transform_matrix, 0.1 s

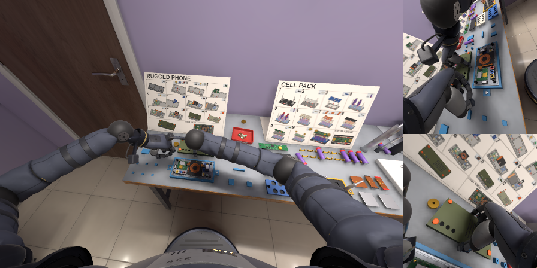R 536 23 802, 2 0 -100, 99 -12 2, 54, tips 15 0 125, 15 93 126, 6 44 70, -10 40 62, -21 40 56. L 452 155 842, 0 -1 -100, -39 92 0, 0, tips 17 -40 105, 19 -51 107, 6 -43 68, -10 -41 60, -21 -40 55. Base. Head 0 50. Camera 127 0 1378, 65 0 -76, 0 -100 0
right matrix: 0.122 0.992 0.016 0.536 0.993 -0.122 -0.003 0.023 -0.001 0.017 -1.000 0.802; gripper: 0.054; thumb: 0.015 0.000 0.125; index: 0.015 0.093 0.126; middle: 0.006 0.044 0.070; ring: -0.010 0.040 0.062; little: -0.021 0.040 0.056
left matrix: -0.921 -0.389 -0.003 0.452 -0.389 0.921 -0.005 0.155 0.005 -0.003 -1.000 0.842; gripper: 0.000; thumb: 0.017 -0.040 0.105; index: 0.019 -0.051 0.107; middle: 0.006 -0.043 0.068; ring: -0.010 -0.041 0.060; little: -0.021 -0.040 0.055
base: 0.000 0.000 0.000
head: 0.001 0.868

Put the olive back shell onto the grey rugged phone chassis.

right matrix: 0.122 0.992 0.016 0.536 0.993 -0.122 -0.003 0.023 -0.001 0.016 -1.000 0.802; gripper: 0.039; thumb: 0.016 0.017 0.126; index: 0.016 0.078 0.128; middle: 0.006 0.044 0.068; ring: -0.010 0.040 0.060; little: -0.020 0.041 0.054
left thumb: 0.018 -0.041 0.105; index: 0.020 -0.049 0.106
head: 0.001 0.866
